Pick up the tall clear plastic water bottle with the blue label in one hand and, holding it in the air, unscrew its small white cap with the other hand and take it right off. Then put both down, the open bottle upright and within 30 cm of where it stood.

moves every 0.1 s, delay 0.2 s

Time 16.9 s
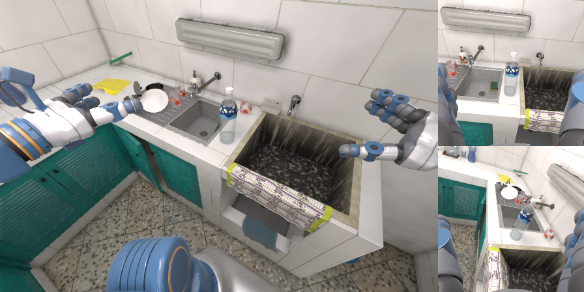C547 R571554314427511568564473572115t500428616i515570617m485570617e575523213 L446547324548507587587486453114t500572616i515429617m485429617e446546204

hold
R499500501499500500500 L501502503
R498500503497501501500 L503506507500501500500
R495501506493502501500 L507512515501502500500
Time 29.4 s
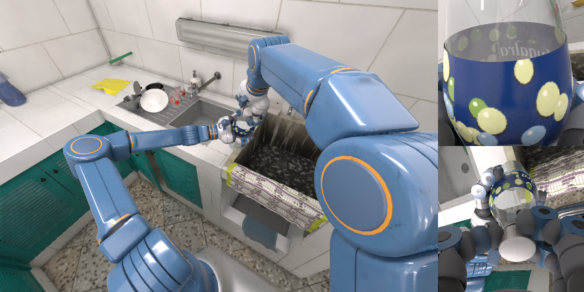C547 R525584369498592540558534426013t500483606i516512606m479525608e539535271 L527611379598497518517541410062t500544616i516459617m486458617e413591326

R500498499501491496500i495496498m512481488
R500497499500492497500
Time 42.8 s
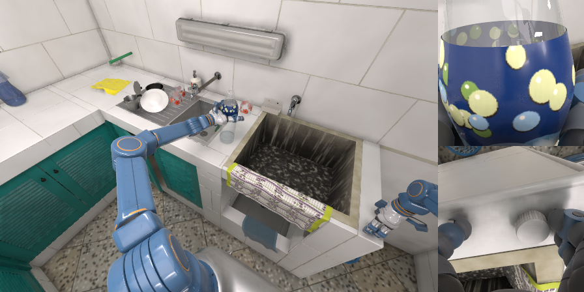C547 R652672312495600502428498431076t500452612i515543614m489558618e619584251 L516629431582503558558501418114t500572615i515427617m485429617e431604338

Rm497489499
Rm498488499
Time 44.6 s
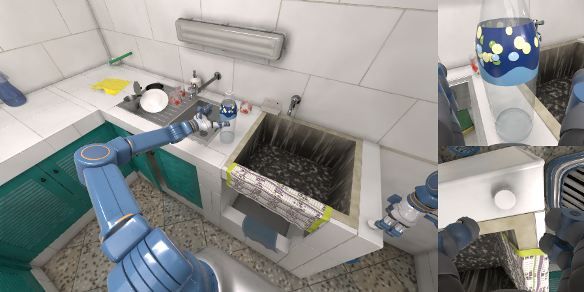C547 R646651307495600501428497430060t500458612i515540613m485541613e616566243 L497627418581503558558501418114t500572615i515429617m485429617e412599325

R497491498 L493496495
R498496499
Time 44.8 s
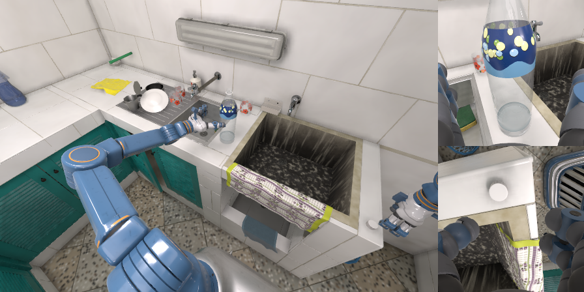C547 R644645306495600501428497430060t500458612i515540613m485541613e615563240 L492625415582503558558501418114t500572615i515429617m485430617e409597322

hold
hold
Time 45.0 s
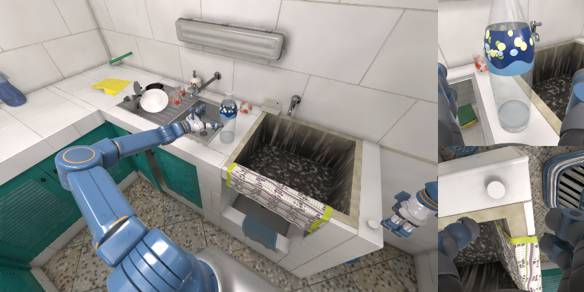C547 R644643305495600501428497430060t500458612i515540613m485541613e614561239 L490624413582503558558501418114t500572615i515429617m485430617e407596320

hold
hold
R500500500
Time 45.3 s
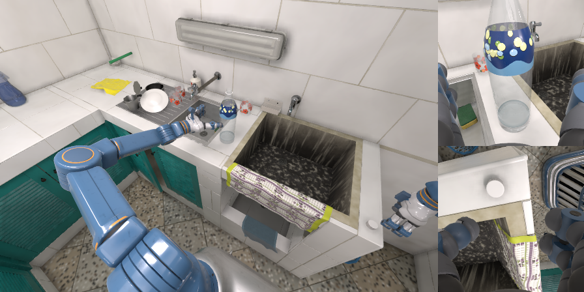C547 R643643305495600501428497430060t500458612i515540613m485541613e614561239 L490624413582503558558501418114t500572615i515429617m485430617e407596320

hold
R500501500
hold
R500500500
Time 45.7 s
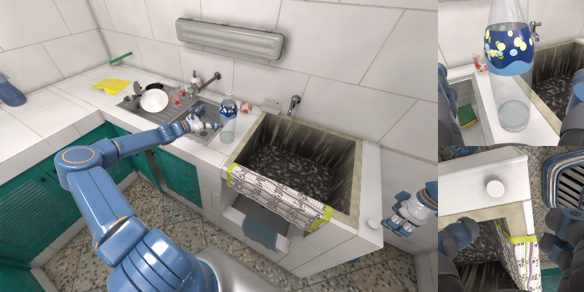C547 R643643305495600501428497430060t500458612i515540613m485541613e614561239 L490624413582503558558501418114t500572615i515429617m485430617e407596320

hold
hold
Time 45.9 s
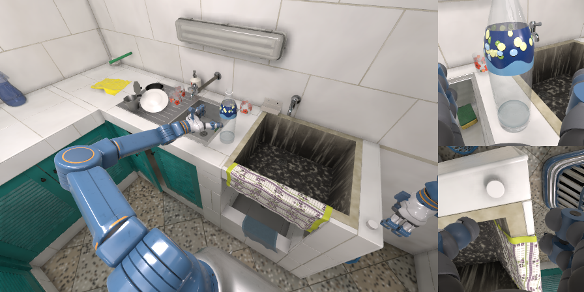C547 R643643305495600501428497430060t500458612i515540613m485541613e614561239 L490625413582503558558501418114t500572615i515429617m485430617e407596320

hold
hold
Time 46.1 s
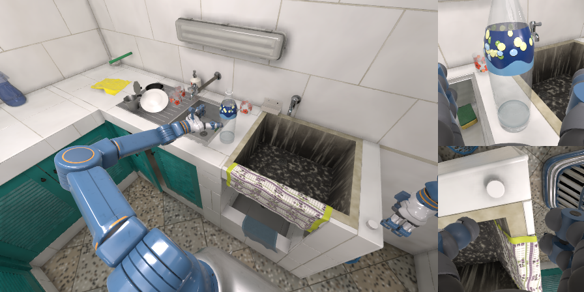C547 R643643305495600501428497430060t500458612i515540613m485541613e614561240 L490625413582503558558501418114t500572615i515429617m485430617e407596320

hold
hold
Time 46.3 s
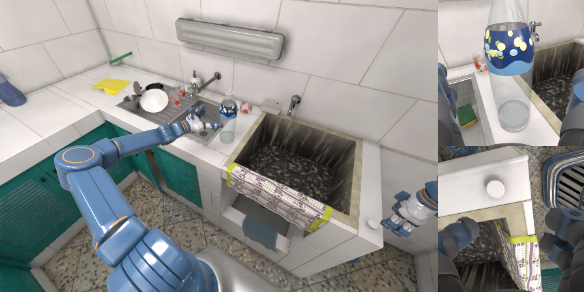C547 R643643305495600501428497430060t500458612i515540613m485541613e614561240 L490625413582503558558501418114t500572615i515429617m485430617e407596320

hold
hold
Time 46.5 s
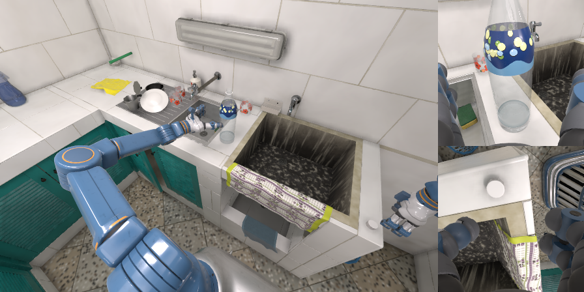C547 R643643305495600501428497430060t500458612i515540613m485541613e614561240 L490625413582503558558501418114t500572615i515429617m485430617e407596320

done
